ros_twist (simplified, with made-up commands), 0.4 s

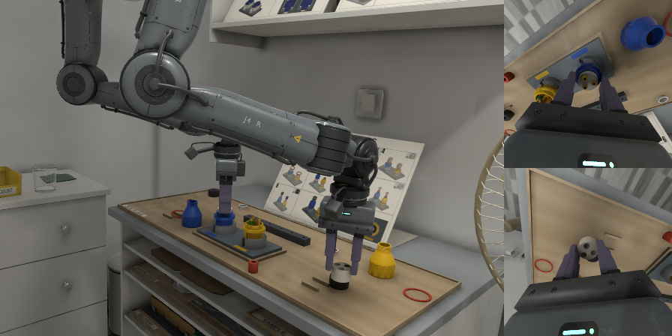R 253 -371 73, 2 1 -100, -49 87 0, 35. L 269 -3 91, 0 -1 -100, 63 78 0, 46. Base. Camera -390 -792 398, 67 71 -20, 73 -68 6

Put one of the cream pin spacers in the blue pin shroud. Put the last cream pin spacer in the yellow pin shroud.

right_twist: {linear: {x: 0.009, y: 0.209, z: 0.047}, angular: {x: 0.03, y: -0.08, z: -0.45}}
right_gripper: {position: 0.025}
left_twist: {linear: {x: 0.005, y: 0.117, z: 0.050}, angular: {x: 0.02, y: 0.00, z: 0.25}}
left_gripper: {position: 0.016}
cmd_vel: {linear: {x: 0.000, y: 0.000}, angular: {z: 0.000}}
